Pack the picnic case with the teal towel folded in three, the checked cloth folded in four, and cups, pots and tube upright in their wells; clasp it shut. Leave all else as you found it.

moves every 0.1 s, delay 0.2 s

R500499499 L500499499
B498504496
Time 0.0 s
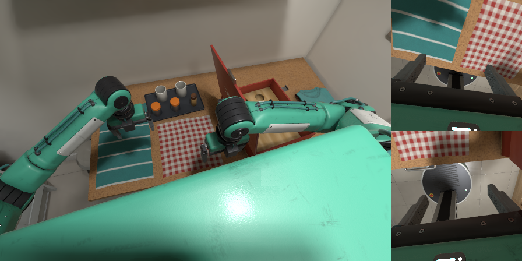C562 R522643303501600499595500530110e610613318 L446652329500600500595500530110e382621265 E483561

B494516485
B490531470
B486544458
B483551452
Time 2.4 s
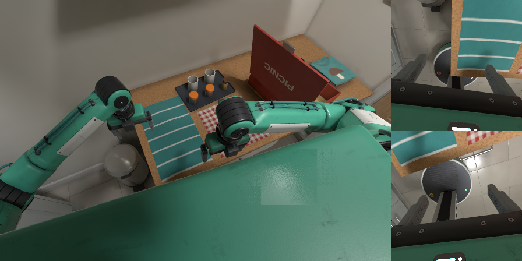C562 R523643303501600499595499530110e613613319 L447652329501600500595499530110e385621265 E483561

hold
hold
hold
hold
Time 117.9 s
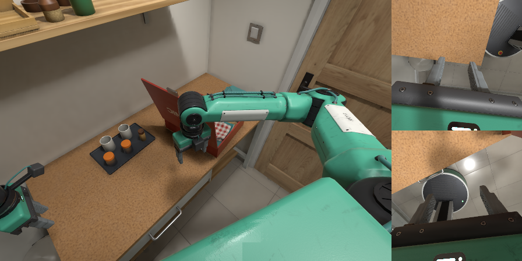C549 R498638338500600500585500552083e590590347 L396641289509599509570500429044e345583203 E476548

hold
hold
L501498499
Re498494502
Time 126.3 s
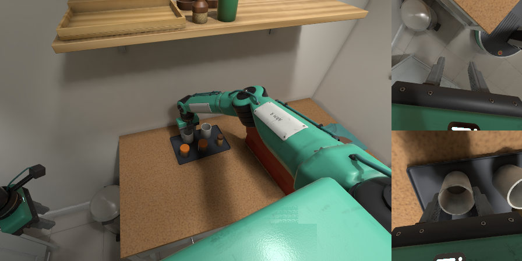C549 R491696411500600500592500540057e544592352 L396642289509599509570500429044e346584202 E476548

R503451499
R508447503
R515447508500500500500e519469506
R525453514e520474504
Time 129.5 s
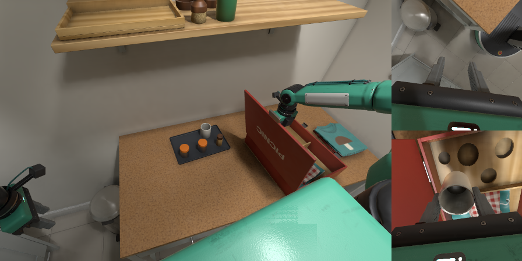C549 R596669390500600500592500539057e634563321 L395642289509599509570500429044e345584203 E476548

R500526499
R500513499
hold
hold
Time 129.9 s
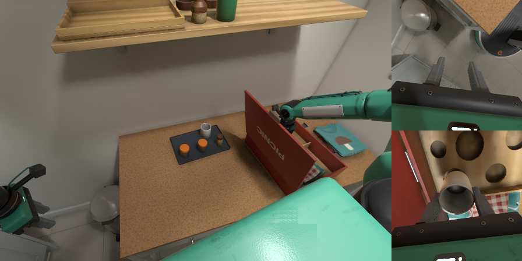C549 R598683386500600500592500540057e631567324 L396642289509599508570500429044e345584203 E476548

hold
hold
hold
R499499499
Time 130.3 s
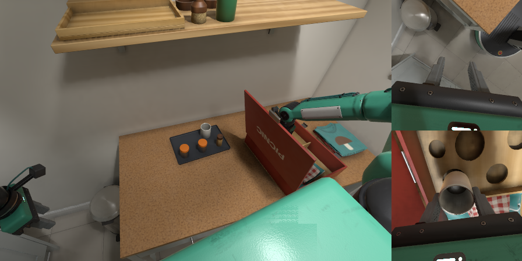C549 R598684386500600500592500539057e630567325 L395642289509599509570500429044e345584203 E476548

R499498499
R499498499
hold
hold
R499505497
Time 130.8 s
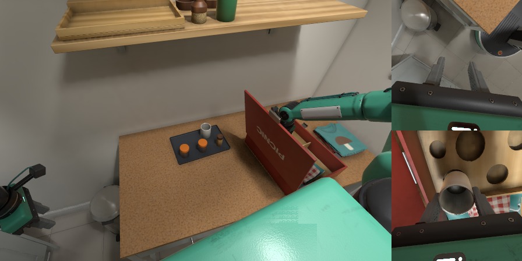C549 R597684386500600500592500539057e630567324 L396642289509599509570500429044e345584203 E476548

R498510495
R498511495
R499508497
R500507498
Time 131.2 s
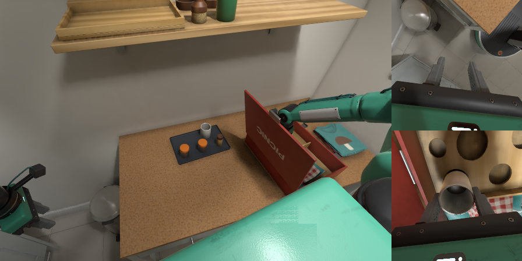C549 R597687385500600500592500539057e630568325 L395642289509599509570500429044e345584203 E476548

R500508499
R500509500
R499511499
R499511499
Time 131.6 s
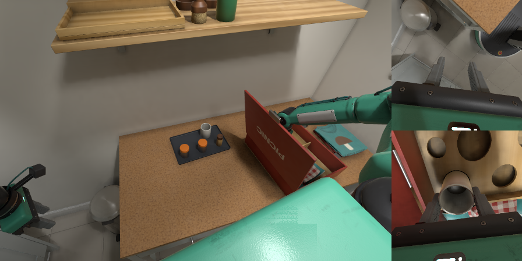C549 R597691385500600500592500539057e628570327 L396642289509599509570500429044e345584203 E476548

R500509499
R500505499
hold
hold
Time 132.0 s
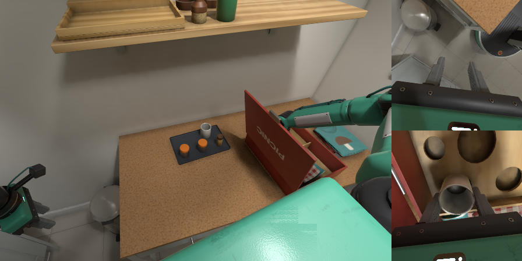C549 R597696385500600500592500539057e626572328 L396642289509599509570500429044e345584203 E476548

hold
R500500499500500500510
R500500499500500500509
hold
hold
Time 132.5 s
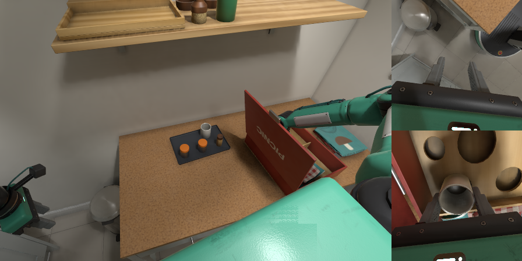C549 R597696385500600500592500540062e626572329 L396642289509599509570500429044e345584203 E476548

R500497498
R500486498
R500473499
R500461501
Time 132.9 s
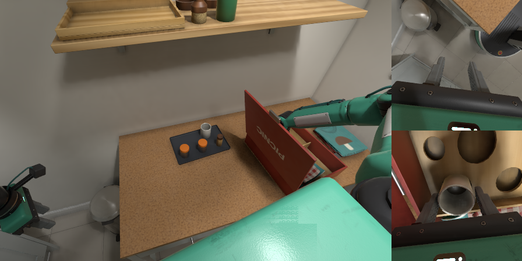C549 R597696385500600500592500540066e626572328 L396642289509599509570500429044e345584203 E476548

R499455504
R495454515501502500500e506486495
R490460527502504500500e495490507
R485470540502506499500e483495519
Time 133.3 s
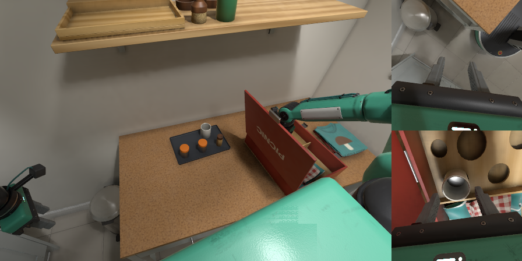C549 R597681386500600500592500540066e632567323 L396642289509599509570500429044e345584203 E476548

R483481547501507499503e472501529
R483486550502507499500e467503532
R483487550503507500500e464502532
R483487549503507500500
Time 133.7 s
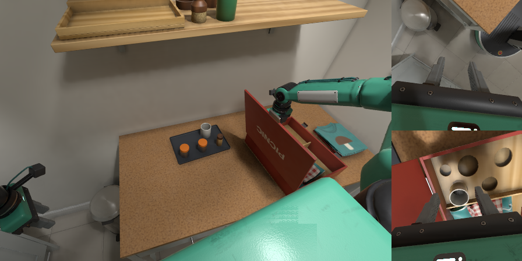C549 R591668402501600502595499532068e626564329 L395642289509599509570500429044e345584203 E476548

R483486549503507499500
R483487549503507499500
R482487549503507499504
R482488547502507499500
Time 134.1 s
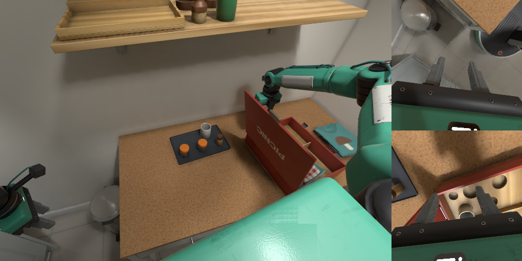C549 R584664423502600505597497522069e611566341 L396642289509599509570500429044e345584203 E476548

R480488544503507499503
R471489531504509499500
R460490517505512498500e459500511
R453492500505514498500e480488506
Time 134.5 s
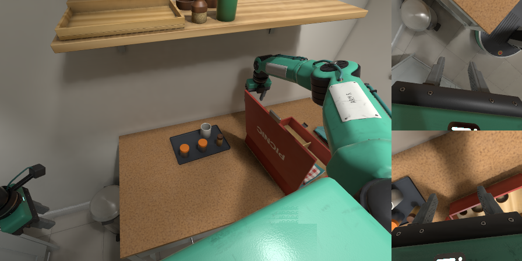C549 R577659443503600508599496512074e589572351 L396642289509599508570500429044e345584202 E476548

R450493487506514499500e497481503
R452495479505513499500
R452496477504513499504
R450497478504514499500
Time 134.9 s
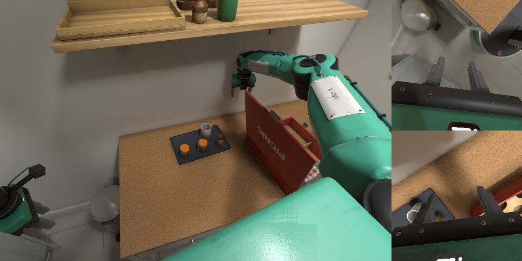C549 R558656446507599514600494493074e581568354 L396642288509599509570500429044e346584202 E476548

R450497478505514499504e481489505
R452499477505514499500e477489505
R453501476504514500500
R462507479504515500500e477505503
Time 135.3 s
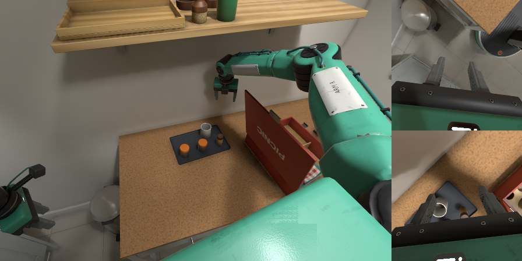C549 R537655437512597519596493473079e577562355 L396642289509599508570500429044e345584202 E476548

R475514483505517499500e481514502
R486520486506518499503
R491523487506518499500
R494524488506518499500
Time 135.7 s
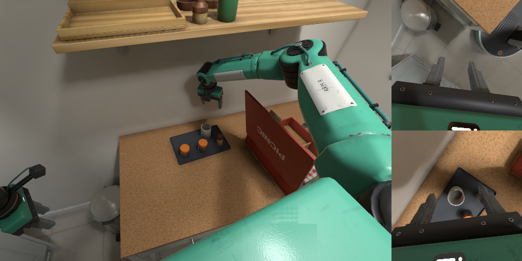C549 R521659429518596522587494452079e570562357 L396642289509599509570500429044e346584202 E476548

R495526487506517499500
R496528489505515499500
R497530491504512499500
R499530495502507500500e486528497
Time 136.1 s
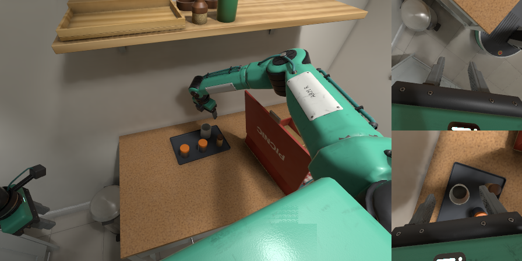C549 R518669423526593525572498430082e563568357 L396642289509599509570500429044e346584202 E476548

R500526497e490528497
R502517499e494519497
R501505499501500500500e494507499
hold
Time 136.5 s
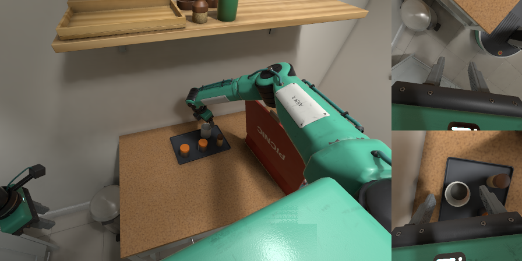C549 R517681421530592524563500422082e558578356 L396642289509599509570500429044e346584202 E476548

hold
R501499499
hold
R502500499
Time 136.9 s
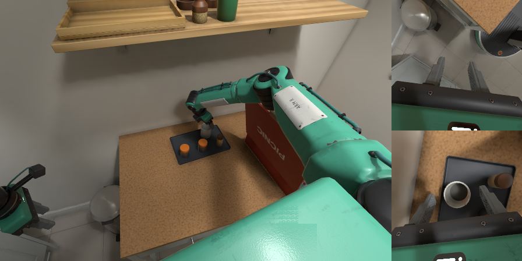C549 R517683421530592525563500422082e558579356 L396642289509599509570500429044e346584202 E476548

R503500499
hold
hold
hold
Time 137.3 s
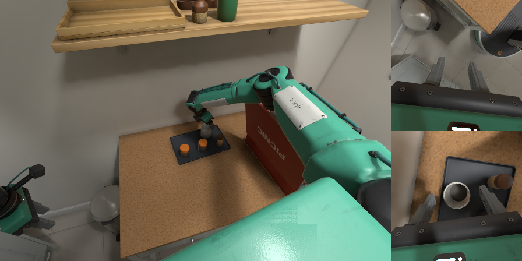C549 R517683421530592525563500422082e558579356 L396642289509599509570500429044e346584202 E476548

R498509499
R496519499
R497523499
R499521500
R500517499
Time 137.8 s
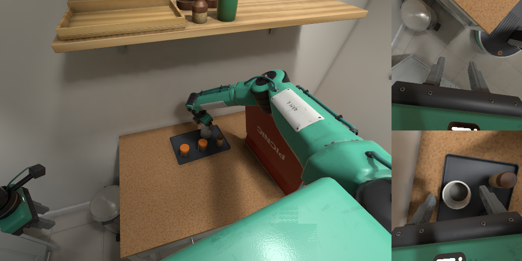C549 R516687421530592525563500422082e555582355 L396642289509599509570500429044e345584202 E476548

R501513498
R501506499
hold
hold
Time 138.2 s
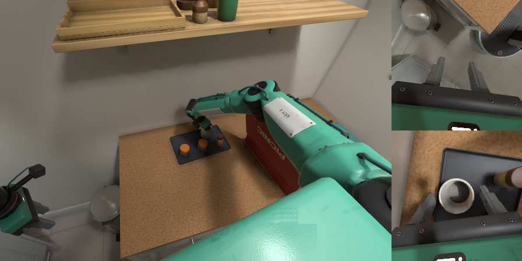C549 R516695421530592525563500422082e552589353 L396642289509599509570500429044e346584202 E476548

R501499499500500500468
hold
hold
hold
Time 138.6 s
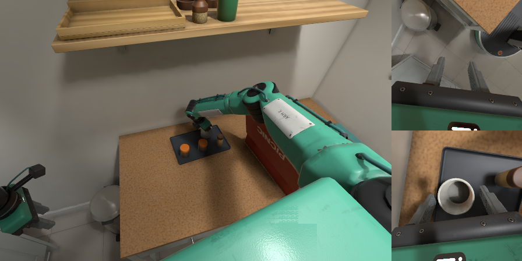C549 R516696421530592525563500422079e552589353 L396642289509599509570500429044e346584202 E476548

R501497499
R501486499
R501472499500500500490e507480506
R501459499e511471508
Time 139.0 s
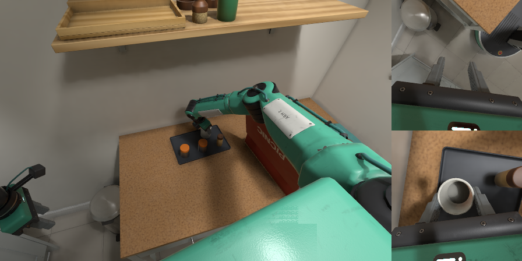C549 R516695421530592525563500422057e552589353 L396642289509599509570500429044e346584202 E476548

R502452499e514468507
R503447502e516468505
R506445506e515470504
R512448513e512474503
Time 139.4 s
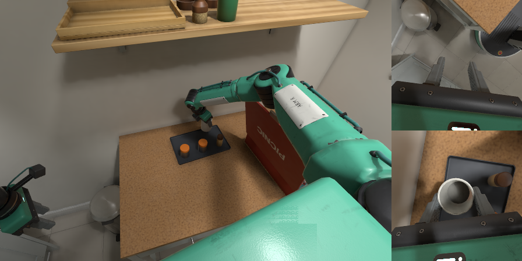C549 R516678421530592525563500423057e558578356 L396642288509599509570500429044e346584202 E476548

R519453520e512479501
R530466524500497500500e515486500
R540479525500494500500
R548491524500492500500
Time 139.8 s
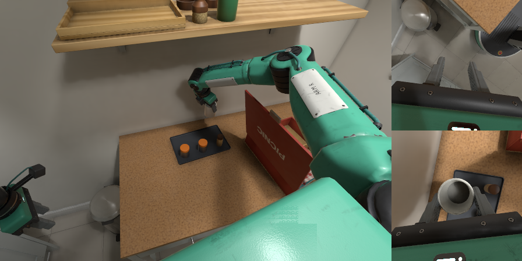C549 R522658428530592525564500423057e565565357 L396642289509599509570500429044e346584202 E476548

R552498523501492500500
R552502522501492500500e521506496
R551501522500492500500e516504496
R550500521500491500500
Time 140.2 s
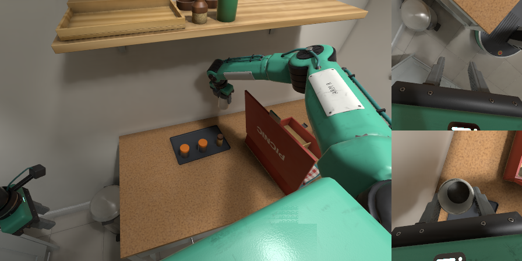C549 R541655439527592528572500430057e576564356 L396642289509599509570500429044e345584202 E476548

R550501520501491500500
R552503516501491500500
R551503510501490500500
R543503499500487500500
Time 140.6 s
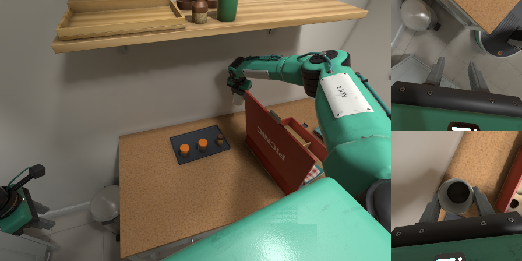C549 R563656448523592531580500440057e585566353 L396642289509599509570500429044e345584202 E476548

R532503488500483499500e531496487
R523504478501481499500
R519505473500481500500
R518505469500481501500
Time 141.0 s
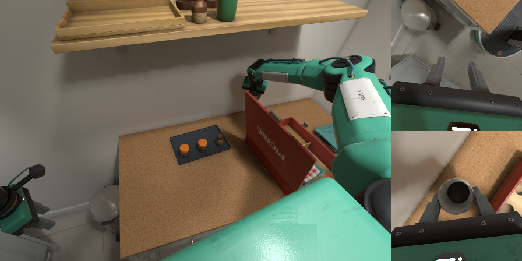C549 R579658447517592536591500458057e597567349 L396642288509599508570500429044e345584202 E476548

R517506467500481500500
R516506466500481500500
R516506466500481500500
R516506466500481500500e528497476
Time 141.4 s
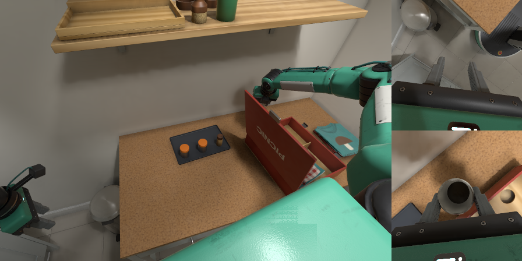C549 R586661434506592539599500485057e614565339 L396642289509599509570500429044e345584202 E476548

R516505466500481500500e525497477
R516505465499481500500
R516507465499481500500
R514511469500481500500
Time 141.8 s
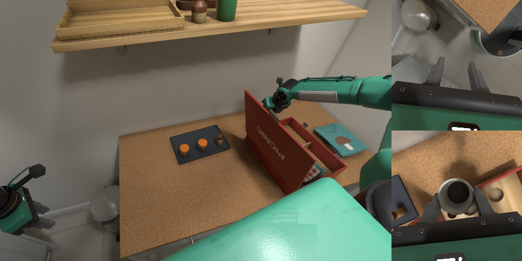C549 R593664420495592539599500513057e627564328 L396642289509599509570500429044e345584203 E476548

R512516474500483500500
R508527481500489500500
R505535489
R501534495
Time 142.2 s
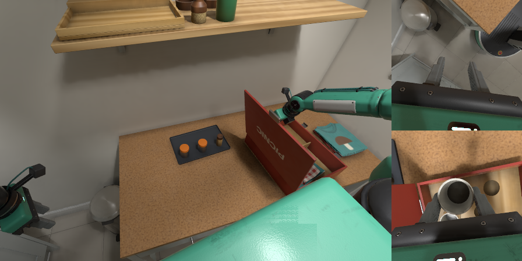C549 R599670409485592536593500538057e635565319 L395642289509599509570500429044e345584203 E476548

R500525498
R500512498e493504508
R500503498e495500506
hold
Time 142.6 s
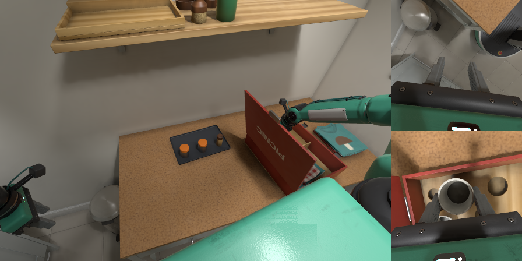C549 R600683407484592536592500539057e632569322 L396642289509599508570500429044e345584202 E476548

hold
hold
hold
hold
R499498498
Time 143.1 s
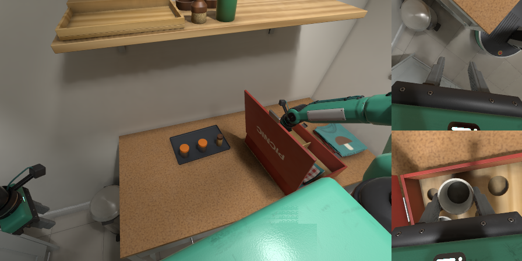C549 R600684407485592536592500539057e631569323 L395642289509599508570500429044e345584203 E476548

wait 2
R499498499
hold
R500501498
R501508497
R501511497
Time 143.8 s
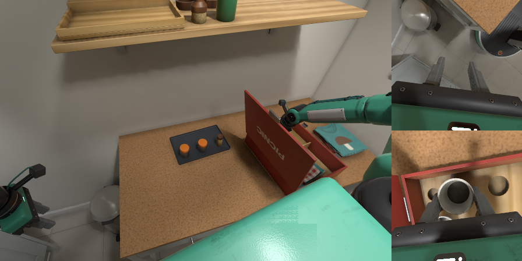C549 R599683407485592536592500539057e631569323 L395642289509599509570500429044e345584203 E476548

R501510498
R500508499
R499508499
R499509499
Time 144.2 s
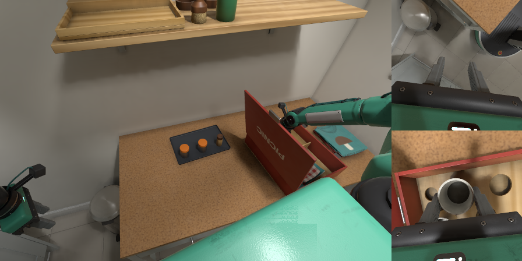C549 R600688406485592536592500539057e630571324 L395642289509599509570500429044e345584203 E476548

R500510499
R500511498
R500510499
R500507499
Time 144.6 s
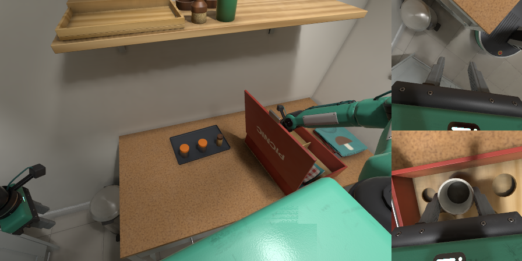C549 R600692406485592536592500539057e628573326 L396642289509599509570500429044e345584203 E476548

hold
R500500498
hold
hold
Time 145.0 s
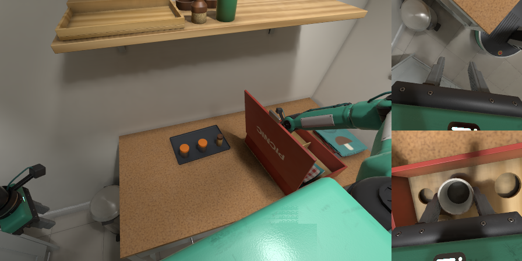C549 R600695407484592536592500539057e627576327 L396642289509599509570500429044e345584203 E476548

R500500499500500500510
R500500499500500500508
hold
hold
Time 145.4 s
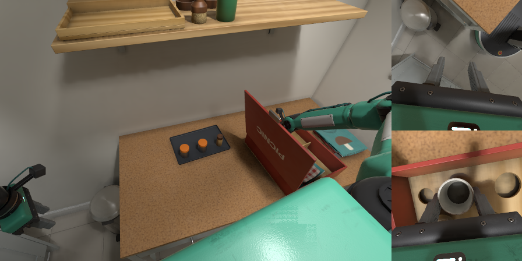C549 R600695407484592536592500539058e627576327 L396642289509599509570500429044e345584203 E476548

R499492498
R499479498
R500466499
R499456501e514480488
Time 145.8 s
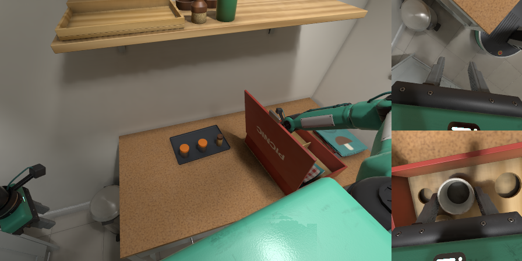C549 R600695406484592536592500539065e627575327 L396642289509599508570500429044e345584203 E476548

R492453506498500499500e508482494
R482455514495500498500e498487504
R472464522493499497500e484493519
R465476529492500496500e470497532
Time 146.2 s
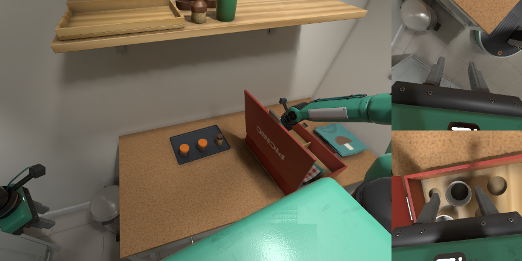C549 R598678408485592535592500539065e632567322 L395642289509599509570500429044e345584203 E476548

R461483532491500496500e460501539
R460486532490500496500e453501540
R461485532490500496500
R462484532491500496500
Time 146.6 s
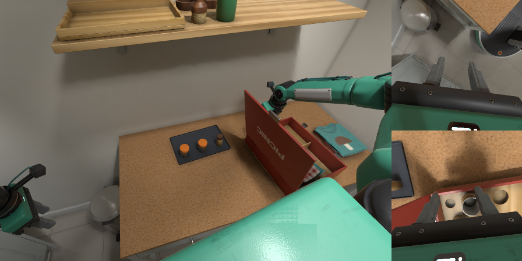C549 R585668419489596524592500540065e622566333 L395642289509599508570500429044e345584203 E476548

R461485531491500495503
R460486530491500495500
R456487524492500496500
R452489514494500497500
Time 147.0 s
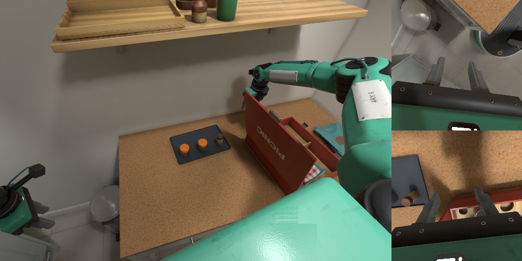C549 R569662433495599510592500540065e600567347 L396642289509599509570500429044e345584202 E476548

R449490501496500498500e450501511
R449492488
R450493480
R451495477
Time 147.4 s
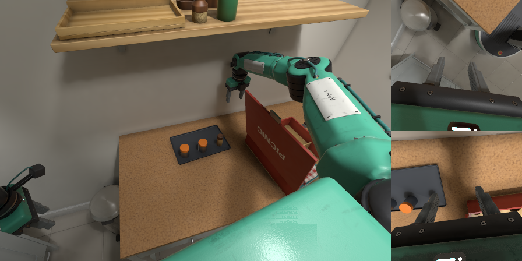C549 R549657440499600500592501540068e576571355 L396642288509599508570500429044e346583202 E476548

R452498476
R453502472e485493504
R455507467500500500503
R461510463
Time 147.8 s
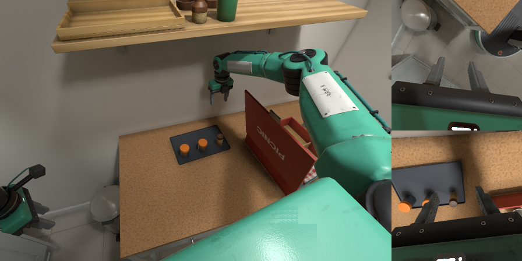C549 R528656432500600500592500540068e572567356 L396642289509599509570500429044e345584202 E476548

R466515460
R470518459e492503501
R470520458e487503502
R470520458
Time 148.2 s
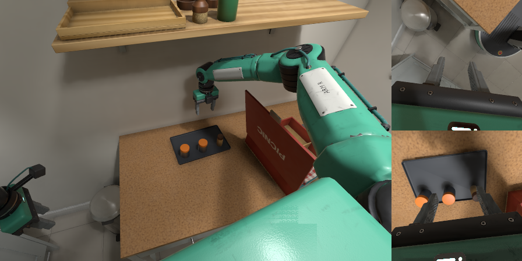C549 R511660417500600500592499539071e570564357 L396642289509599509570500429044e346584202 E476548

R469520458
R470519458
R472521461e479509501
R478525468e479513500
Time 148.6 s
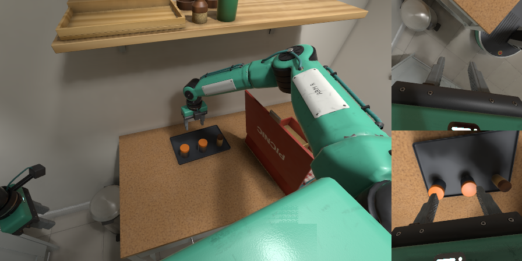C549 R498669400500600500592499539071e566565357 L396642289509599509570500429044e346584202 E476548

R486527479e482517499
R494527489e487520498
R499520497e491515498
R501509500e494508499
